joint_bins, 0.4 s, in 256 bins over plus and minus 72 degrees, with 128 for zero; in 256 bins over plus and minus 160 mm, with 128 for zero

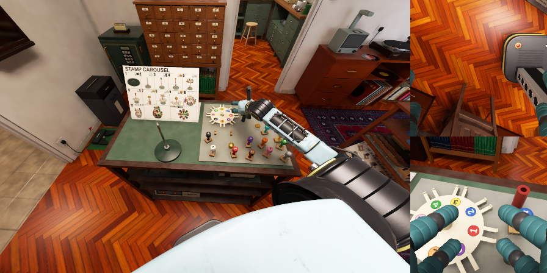R joints -5 53 0 108 21 -50 130, 559 -449 142, 79 -22 -57, -27 -96 0, 35, tips 19 -26 131, 19 26 131, -19 26 131, -19 -25 131. L joints 37 130 -21 113 -53 97 -85, 292 449 398, 0 0 -100, 0 -100 0, 112, tips 19 66 131, 19 -66 131, -19 -66 131, -19 66 131. Torso joints 749. Base. Head -26 52. Camera 119 -32 622, 55 -27 -79, -44 -90 0

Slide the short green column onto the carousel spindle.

128 125 129 116 125 135 128 80 128 128 128 128 128 128 128 128 128 128 128 128 128 128 128 128 128 128 128 255 128 128 128 128 128 128 128 128 128 128 128 128 128 128 128 128 128 128
